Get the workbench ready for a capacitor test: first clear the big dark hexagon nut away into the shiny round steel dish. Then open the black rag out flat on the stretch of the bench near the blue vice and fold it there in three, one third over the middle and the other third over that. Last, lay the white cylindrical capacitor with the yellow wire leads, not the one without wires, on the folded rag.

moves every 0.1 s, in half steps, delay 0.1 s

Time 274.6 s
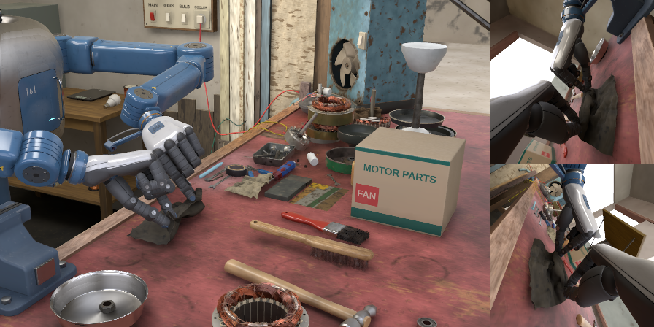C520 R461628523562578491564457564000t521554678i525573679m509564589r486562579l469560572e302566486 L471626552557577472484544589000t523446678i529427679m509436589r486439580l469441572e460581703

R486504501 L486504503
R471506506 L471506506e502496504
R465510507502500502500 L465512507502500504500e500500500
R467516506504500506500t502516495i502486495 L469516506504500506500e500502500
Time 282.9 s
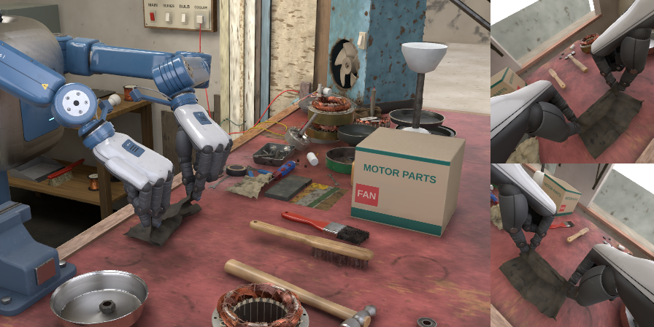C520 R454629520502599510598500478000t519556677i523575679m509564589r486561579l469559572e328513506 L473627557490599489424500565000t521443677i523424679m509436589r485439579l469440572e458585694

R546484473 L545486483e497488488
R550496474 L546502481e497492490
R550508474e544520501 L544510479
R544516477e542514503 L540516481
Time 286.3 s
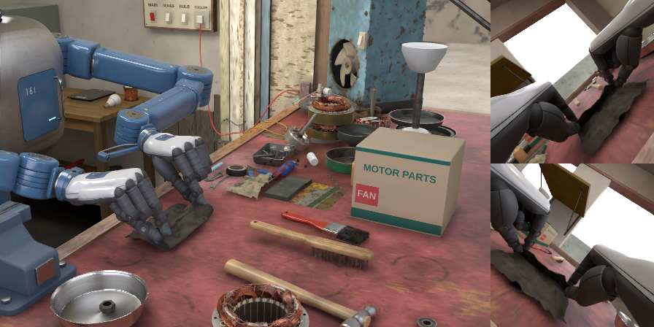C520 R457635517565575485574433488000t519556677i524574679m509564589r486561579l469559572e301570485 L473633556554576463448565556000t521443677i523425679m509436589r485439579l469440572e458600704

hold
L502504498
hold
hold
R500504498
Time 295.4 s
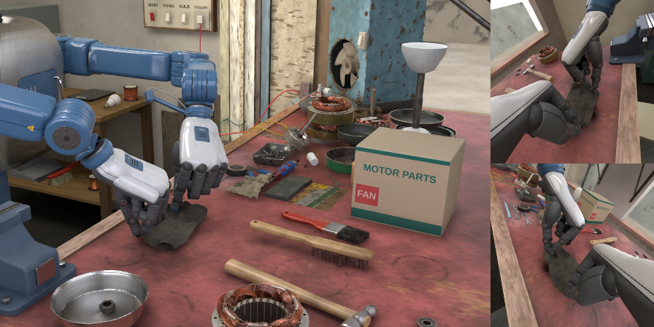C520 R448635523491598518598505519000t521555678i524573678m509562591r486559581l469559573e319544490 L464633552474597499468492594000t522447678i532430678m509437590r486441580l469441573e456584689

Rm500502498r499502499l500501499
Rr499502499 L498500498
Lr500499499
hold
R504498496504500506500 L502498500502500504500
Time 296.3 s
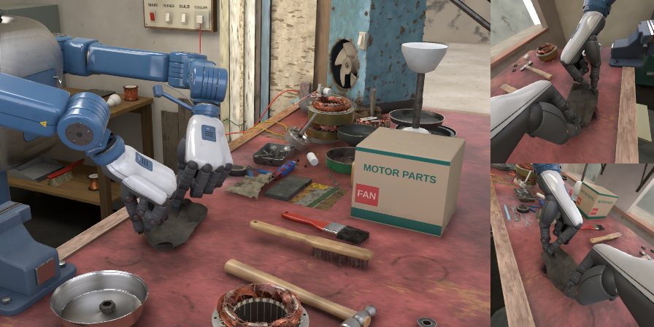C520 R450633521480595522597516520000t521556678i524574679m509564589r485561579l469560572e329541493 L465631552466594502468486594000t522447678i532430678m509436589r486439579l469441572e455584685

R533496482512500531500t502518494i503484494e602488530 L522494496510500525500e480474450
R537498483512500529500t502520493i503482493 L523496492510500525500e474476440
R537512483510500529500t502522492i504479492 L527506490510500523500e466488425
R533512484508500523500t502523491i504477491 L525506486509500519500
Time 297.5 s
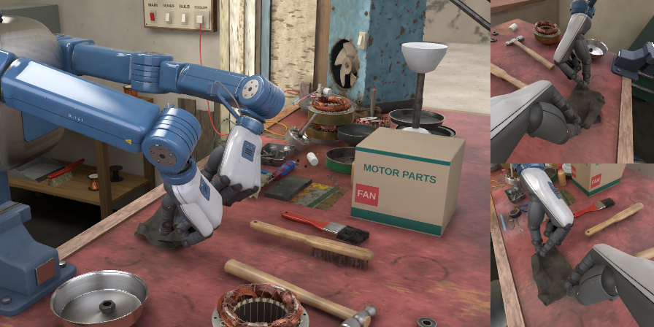C520 R463633516444574537583550525000t516561676i529570678m509564589r485561579l469560572e370546506 L474631550437576514477464590000t522447677i532430678m509436589r486439579l469441572e434578649

Rt506507499i497494498m500499507r500498505l501498505
Rt506505498i500495498m500501497r500501497l500501498 L498500498
Rt506499500i500501500m500500498r500501499l500501499
R496500498i500501500m500499504r500499504l501499503
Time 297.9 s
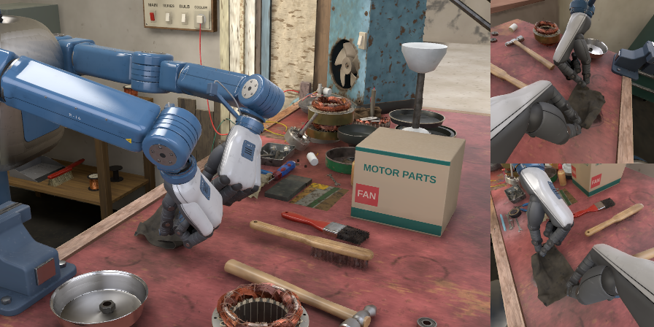C520 R463633516444574537583550525000t515560676i524573678m509563595r486559584l469557577e369546506 L474630550437576514477464590000t522447677i532430678m509436589r486439579l469441572e434578649

Rt506502499i501498499
Rm500500503r500500502l501499502
hold
Rm500500498
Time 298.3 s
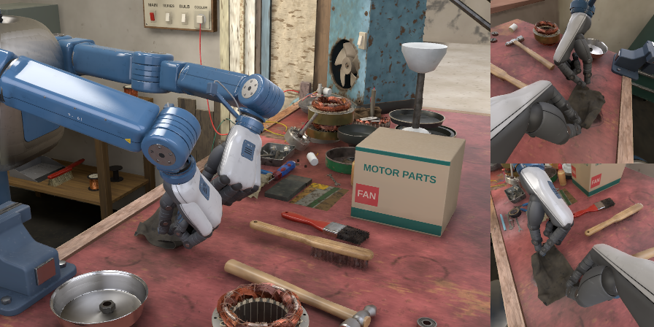C520 R463632516444574537583550525000t518558676i525574678m509562599r486558588l470556579e369546506 L474630550437576514477464590000t522447677i532430678m509436589r486439579l469441572e435578649

R494496500498502494500t502502500i500498500m500500499
R484490505493504483500t503497500i500504501m500500502r500499502l501500502
R471486510490508473500t502490500i499510500m500500507r500500503l500500502
R467484514488510469500t502488500i498515501m499500507r500500503l500500504
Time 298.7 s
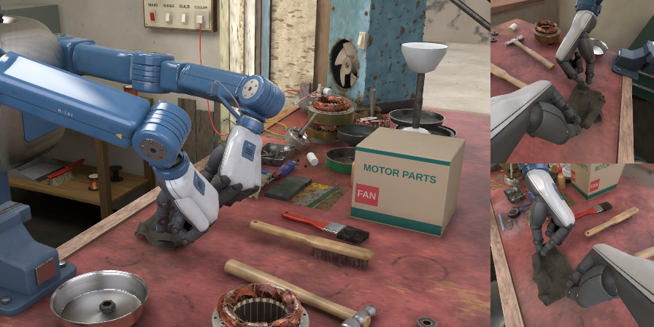C520 R462632517450579535587545522000t519557676i525576679m509562599r486558588l470556580e364543504 L475631550437576514477464590000t522447677i532430678m509436589r486439579l469441572e435578649

R467484516488512467500t500491501i498509500r500500503 L498500498500500500500
R469488518488512467500t501497501m500500502r500500503
R468492520488512467500l501500502
R470494520488512467500r500499502l501499501e403488483
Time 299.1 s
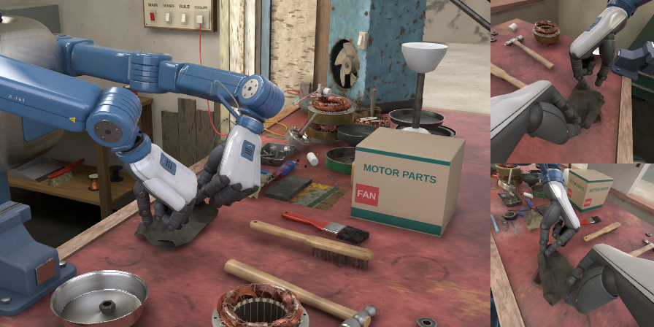C520 R456629520473591531596524511006t521546677i523587679m509562605r486558592l469556583e341538496 L474630550437576514477464590000t522447677i532430678m509436589r486439579l469441572e434578648

R472494522488510467500i499500500l501499501e413486489
R472498522488510467500t500501500
R472502522488512467500
R472504522488512469500
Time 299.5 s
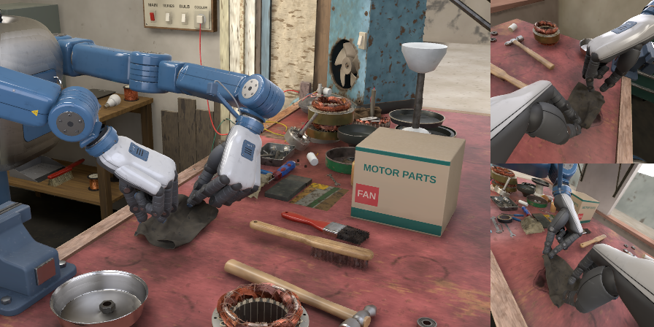C520 R452629524499597523600501502006t521547677i522587679m509562605r486557594l470555585e322535494 L474630550437576514477464590000t522447677i532430678m509436589r486439579l469441572e434578648

R476502520490510473500e470434528
R483502513492506479500e488442527
R487504511495504486500e495462520
R485508513497502492500e480512495
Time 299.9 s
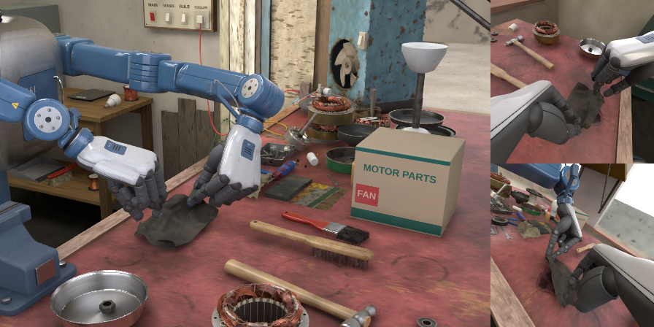C520 R449629528519597516598482496005t521548677i522587679m509562606r486557594l470555585e313524498 L474630550437576514477464590000t522447677i532430678m509436589r486439579l469441572e434578648

R485508513497502492500e458566469
R489504507495504488500e447600458
R488504505493506483500e443618460
R485506509493506481500e442626466
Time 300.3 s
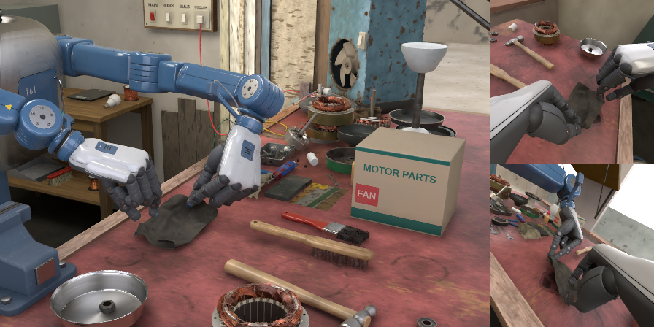C520 R447629531527596512596474494005t521548677i522587679m509562606r486557594l470555585e305536493 L474630550437576514477464590000t522447677i532430678m509436589r486439579l469441572e434578648

R487508513494506479500e450626474
R487516513493506481500e461614483
R489526509495506486500e475588490
R494534504497504492500e490550493
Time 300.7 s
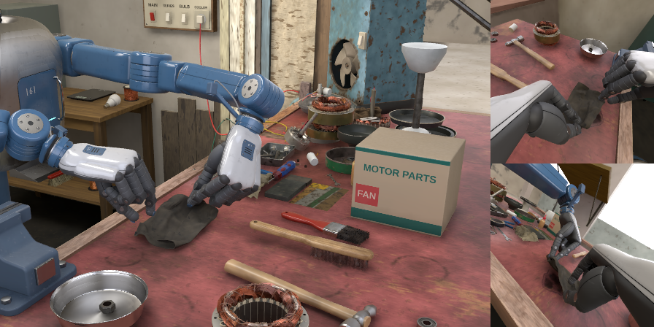C520 R445631533540591506592461492005t521548677i522587679m509562606r486557594l470555585e294561487 L474630550437576514477464590000t522447677i532430678m509436589r486439579l469441572e434578649

R500538500e504512494
R510526497e522482498
R518512495e528468498
R516504497e526474500 L500502498
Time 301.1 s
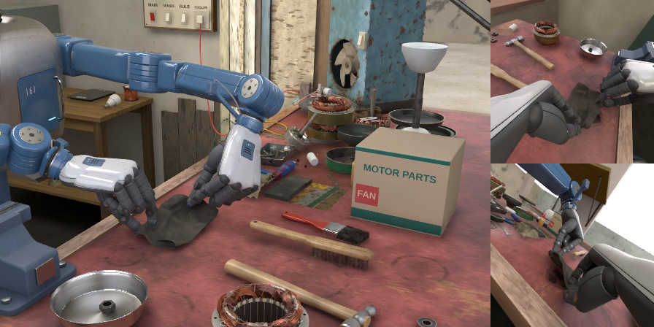C520 R446637533542590504590458491004t521549677i522587679m509562606r486557594l470555585e295567486 L474630550437576514477464590000t522447677i532430678m509436589r486439579l469441572e434578648

R506504498t500499500e508488499
Ri500499499e504498500
hold
hold
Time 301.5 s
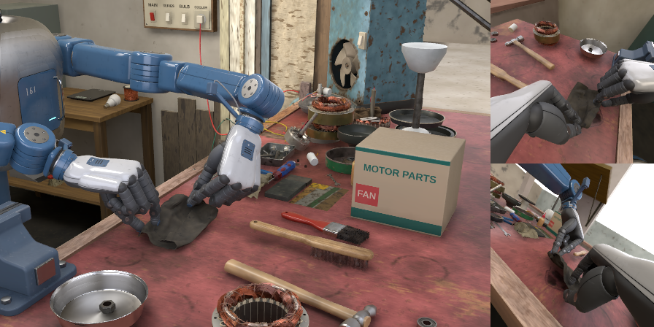C520 R447637533542591505591459491003t521549676i522586678m509562606r486557594l470555585e298563486 L474630550437576514477464590000t522447677i532430678m509436589r486439579l469441572e434578649

Rt500498501i500499500
R498504498500500498500 L500500498
R494504502499502490500t500501500i500498500m500500499 L496496498
R490504503498506480500t501506498i501494498m500500496r500500497l500501497 L492492499
R486506505496508474500t500499500i500501500m499500500r500500501l500501500 L488490501
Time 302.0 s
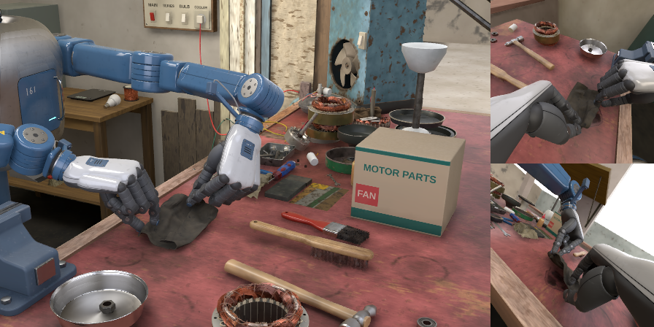C520 R447637534544590504589456491002t521549676i522584678m509562605r486557594l470555585e296566486 L474630550437576514477464590000t522447677i532430678m509436589r486439579l469441572e435578650

R486504505496508472500t500497501m500500501r500500501l500500501 L488488501
R487504507496506474500 L488488501
R488504505496506478500 L490490501
R492504503497504486500t500497500
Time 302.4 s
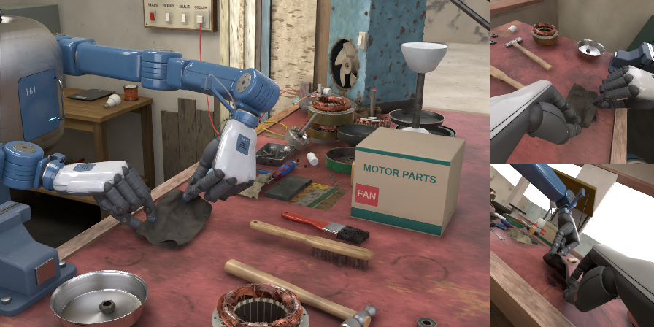C520 R445636535560580498579440488002t521550676i522584678m509562605r486557594l470556585e290578487 L471627551437577515477464590000t522447677i532430678m509436589r486439579l469441572e441578657

hold
L498502498
Rt500497501 L498502498
hold
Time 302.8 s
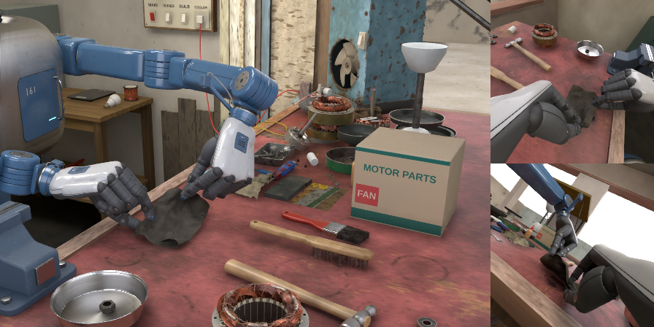C520 R445636535565576496575435487003t521549676i522584678m509562605r486557594l470555585e290579487 L471626551437576514477464590000t522447677i532430678m509436589r486439579l469441572e442578659

hold
hold
Rt500496501 L502502496
hold
hold
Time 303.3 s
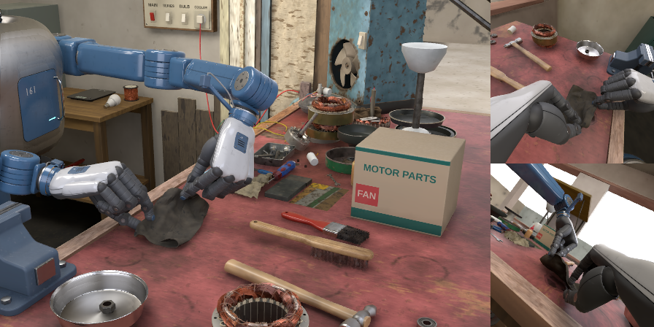C520 R445636535565576496575435488003t521549676i522584678m509562605r486557594l470555585e290579487 L471626551437576514477464590000t522447677i532430678m509436589r486439579l469441572e442578659

hold
R508504501
R516504501
R520504496t501496501
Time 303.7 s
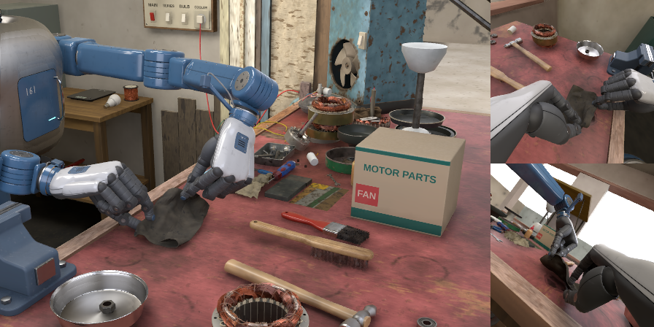C520 R445636535565576496575435487003t521549676i522584678m509562605r486557594l470555585e291578486 L471626551437576514477464590000t522447677i532430678m509436589r486439579l469441572e442578659

R519504487
R511504481
R502504478
R494504477t498496501
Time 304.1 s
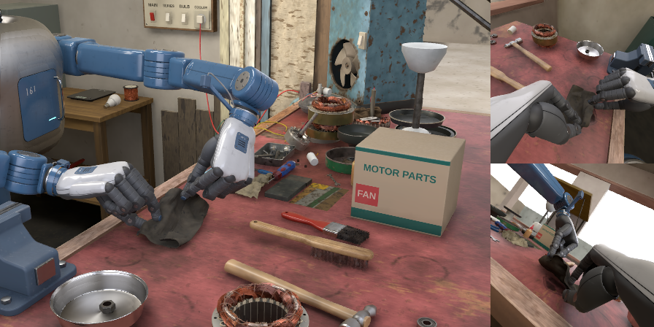C520 R449636534565576497575435488003t523548676i522584678m509562605r486557594l470555585e295573486 L471626551437576514477464590000t522447677i532430678m509436589r486439579l469441572e442578659

R492504477
Rt497495501
R499504492
Rt496495501
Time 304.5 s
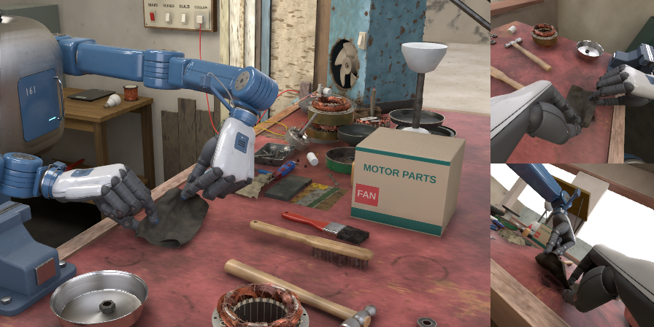C520 R447636531565576497575435487003t523549676i522584678m509562605r486557594l470555585e291577486 L471626551437576514477464590000t522447677i532430678m509436589r486439579l469441572e442578659

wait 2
Rt497495501
Rt498499501i500499500
R498504494t499504500i500496500
hold
Rt500505500i500496500
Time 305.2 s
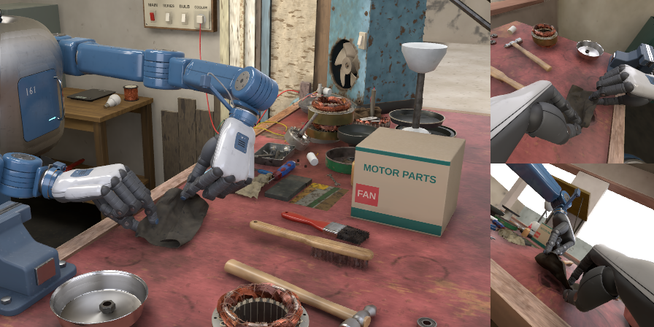C520 R447636531565576497575435487002t521550677i522583678m509562605r486557594l470555585e290578487 L471626551437576514477464590000t522447677i532430678m509436589r486439579l469441572e442578659

Rt500505500i500496500
Ri500496500 L500502498
Rt500505500i500495500
Rt500505500i500495500
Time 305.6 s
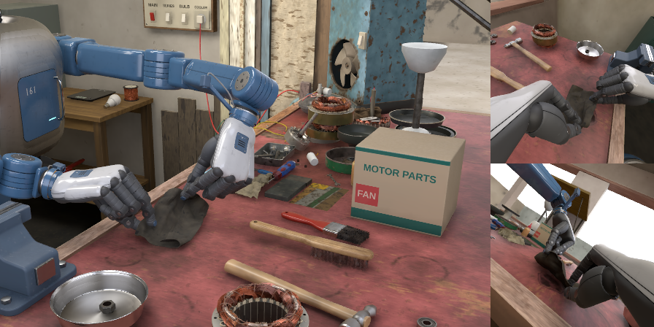C520 R447636530565576496575435487000t521556677i523578678m509562605r486557594l470555585e290578487 L471626551437576514477464590000t522447677i532430678m509436589r486439579l469441572e442578659

Rt500505500i501495500
Rt500507499i501493498
Rt501507498i501493498r500500499
Rt501515495i502485495m500500497r500500496l501501497
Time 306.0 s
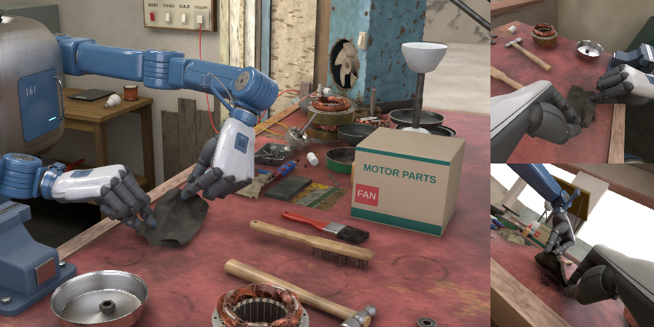C520 R447636530565576496575435488000t521557678i523577679m509562605r486557594l470555585e290578487 L471627551437576514477464590000t522447677i532430678m509436589r486439579l469441572e442578659

Rt502521492i504478492m500499495l501501496
Rt502523491i504477491r500500496
Rm500500495r500500496l501501496
Rt502523492m500500495r500500496
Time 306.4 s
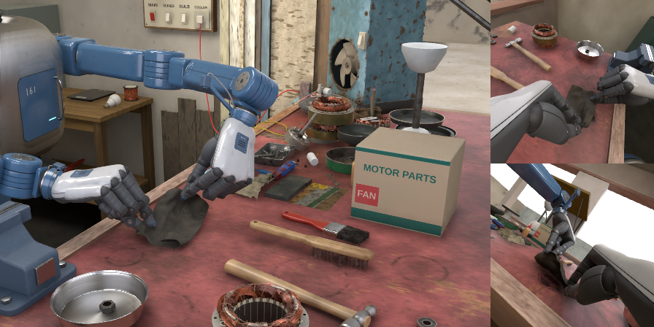C520 R447636530565576496575435488000t521557678i523575679m509561600r486557590l470556581e290578487 L471627551437576514477464590000t522447677i532430678m509436589r486439579l469441572e442578659

R498502496r500501496l501501497
Rm500500496r500501496l500501497
R498502496m500500496r500501496l500500497
R498502496m500500496r499501496l500501497
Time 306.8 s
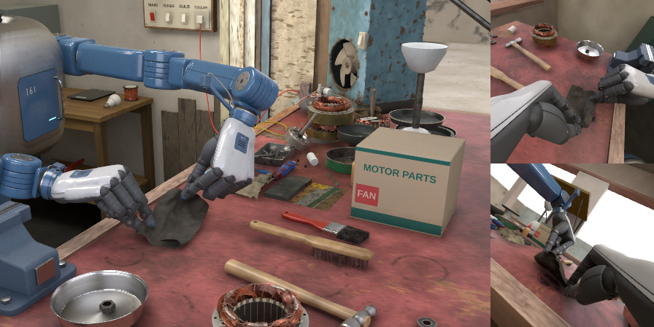C520 R447636530565576496575435488000t521557678i523576679m509562595r486558584l470558576e290578487 L471627551437576514477464590000t522447677i532430678m509436589r486439579l469441572e442578659

Rm500501496r499501497l500501497
R498500496r499501497
Rm500502498r500502498l500501498
hold
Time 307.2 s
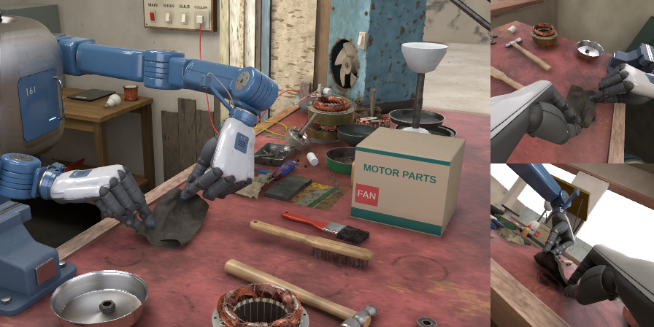C520 R447636530565576496575435487000t521557678i523576679m509563590r486559580l469559573e289579487 L471627551437576514477464590000t522447677i532430678m509436589r486439579l469441572e442578659

Rm500501499r500502499
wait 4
R500504498
R502504498
hold
hold
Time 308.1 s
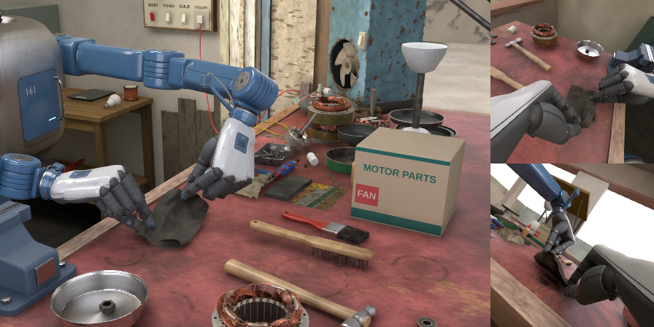C520 R447636530565576496575435488000t521557678i523576679m509564589r486561579l469560572e289579487 L471627551437576514477464590000t522447677i532430678m509436589r486439579l469441572e442578659

hold
R502498496502498506500 L496504500497498492500
R506496496503496512500 L492506503493498483500
R510494497503494516500 L489506509490496479500
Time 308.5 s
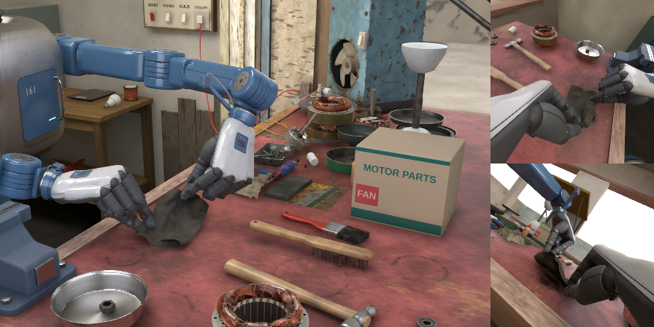C520 R447636529564577497576436488000t521557678i523576679m509564589r486561579l469560572e290578487 L470627551438578514476465591000t522447677i532430678m509436589r486439579l469441572e443578661

R512492495502494520500 L485508509488494475500
R513490491502492522500e514476497 L481510509486494471500e545486600
R513488493504492524500e530438498 L477510508484494471500e535480593
R513490493504492524500e546406501 L477512510482494471500e528480584
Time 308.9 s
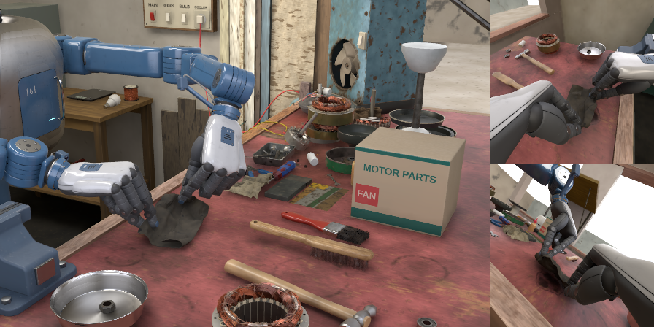C520 R449635529553585501585447490000t521557678i523576679m509564589r486561579l469560572e292574486 L468629552454588505468478592000t522447677i532430678m509436589r486439579l469441572e453577680

R517486493504492524500e554380508 L479510510482496471500
R515494493504492526500e563370519 L481514513484496471500
R513492491504492526500e564362529 L479514510486494471500
R513490493502492524500e569364539 L479512508486494471500
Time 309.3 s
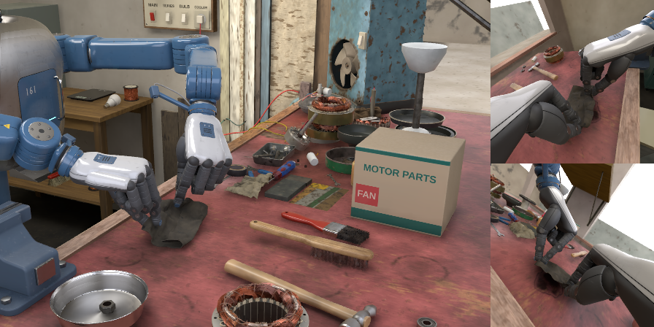C520 R452633528537593507593464495000t521557678i523576679m509564589r486561579l469560572e303552488 L465631554474596493462496592000t522447677i532430678m509436589r486439579l469441572e458572695

R510490495502494520500e571372547 L481510507486496475500
R510494495503496516500e568384553 L484510505490498479500
R506496494501498510500e543428537 L492506503495498488500
L494504500
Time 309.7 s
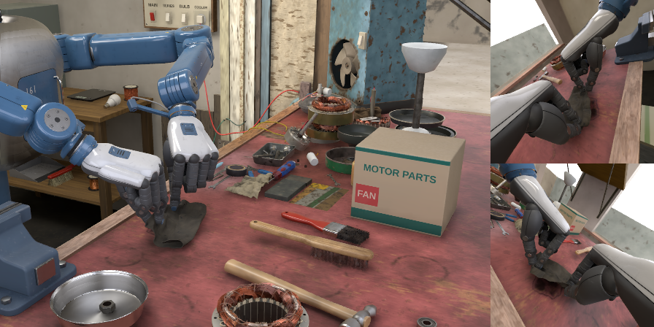C520 R453632528522597511598478499000t521557678i523576679m509564589r486561579l469560572e317526497 L463634555494598483459513591000t522447677i532430678m509436589r486439579l469441572e459567703

hold
hold
hold
hold
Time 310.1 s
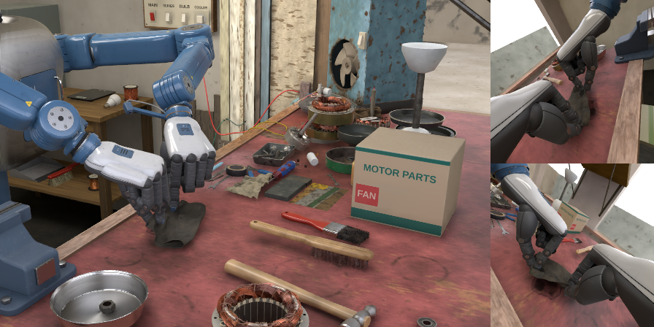C520 R453631527520597510598480499000t521557678i523576679m509564589r486561579l469560572e319522499 L462634556495598483459514590000t522447677i532430678m509436589r486439579l469441572e459567703

hold
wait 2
L498500500t502480493i496518492m500500501r500500501l500500501
L498498500t500490496i493505497m500501507r500503504l501502505
L498498500t500501499i492490500m500502512r500501507l501503509
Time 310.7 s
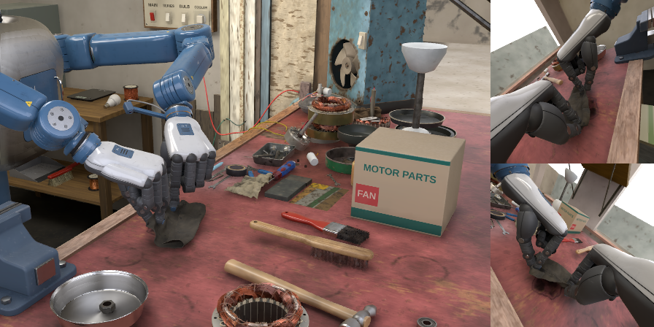C520 R453632527520597510598480499000t521557678i523576679m509564589r486561579l469560572e319523499 L462634556495598483459514590000t521447677i531430678m509436589r486439579l469441572e459567703

L498498500t502505499i494485500m500499511r500502508l501503510
L500498500t504507500i497486499m500500509r500501505
L500496502498498500500i498491500m500501505r500500503
L494496506492492495500t500502501i499497501r500500503l501500502
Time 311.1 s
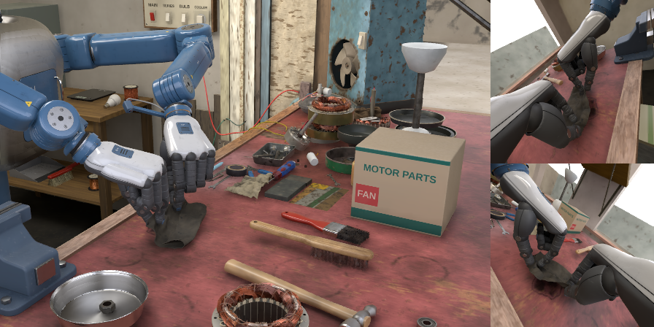C520 R453631527520597510598480499000t521557678i523576679m509564589r486561579l469560572e319523499 L462633556495598483459514590003t521451676i523417677m509437602r486442588l469444583e459567704

L487496507487486489500i500500501r500500503
L485498509483480487500t500499500r500500503
L483498509479478486500i500501500r500501502
L481500507479478486500i500501500r500501502
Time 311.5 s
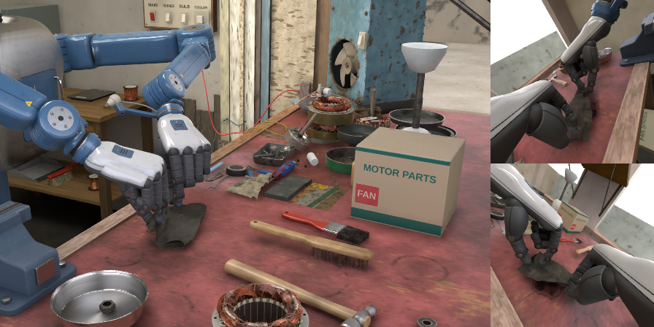C520 R453631527520597510598480499000t521557678i523576679m509564589r486561579l469560572e319523499 L460632557503597474452524585005t521453677i522414678m509438605r486442592l470445585e460568708

L482500505481478485500
L480502500483478483500e500548498
L478506498485476483500e497546484
L476508494485476483500e494546471
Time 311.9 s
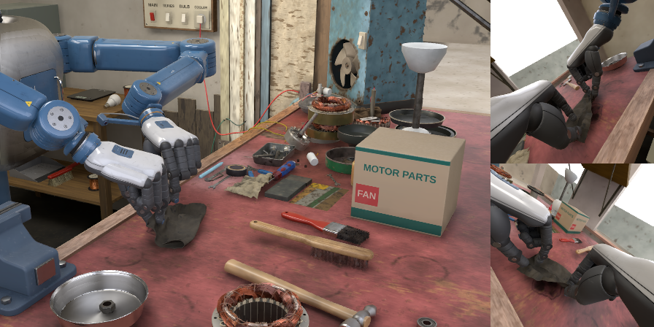C520 R453631527520597510598480499000t521557678i523576679m509564589r486561579l469560572e319523499 L458631558519591462443541571004t522452676i522415678m509439605r486443594l470445585e461579710

L475510492487474481500e491542457
L477514492487474481500e488540449
L475514490489474481500
L479512488489476481500
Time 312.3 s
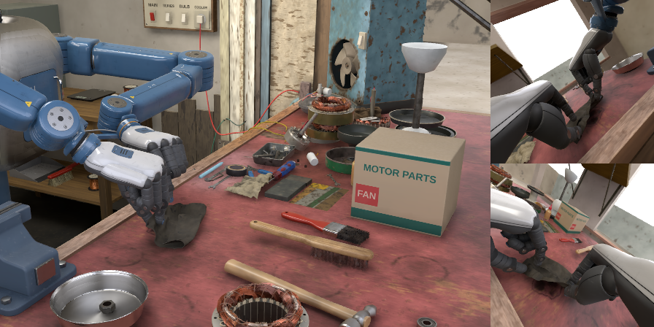C520 R453632527520597510598480499000t521557678i523576679m509564589r486561579l469560572e319523499 L454632558536583458438556555004t522452676i522415678m509439605r486443594l470445585e459589702

L481514491491480485500
L488510493495486490500
hold
hold
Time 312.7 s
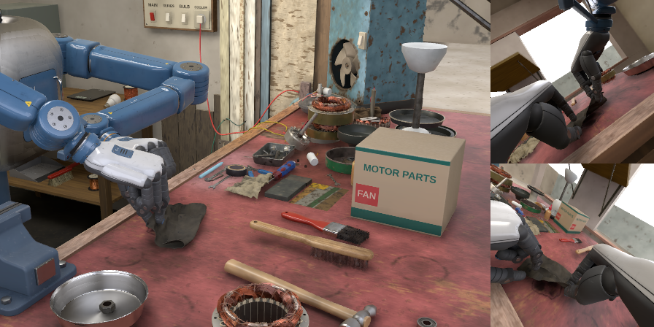C520 R453631527520597510598480499000t521557678i523576679m509564589r486561579l469560572e319523499 L451633556550575458437566542004t522452676i522415678m509439605r486443594l470445585e456595693

hold
L500502498
hold
L499502492
L496504480
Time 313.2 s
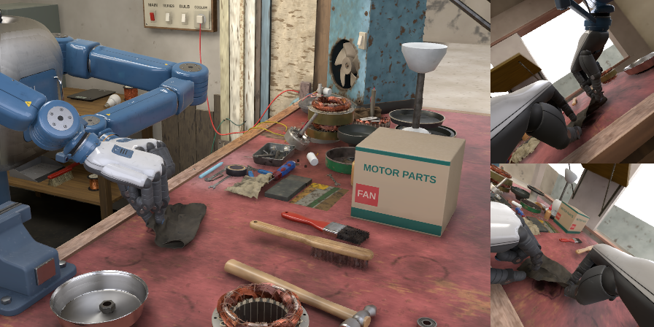C520 R453631527520597510598480499000t521557678i523576679m509564589r486561579l469560572e319523499 L451633556551575458437566542004t522452676i522415678m509439605r486443594l470445585e456595692

L496506470e494500479
L504506468e494498479
L514504477e498498494
L523504492e503498508
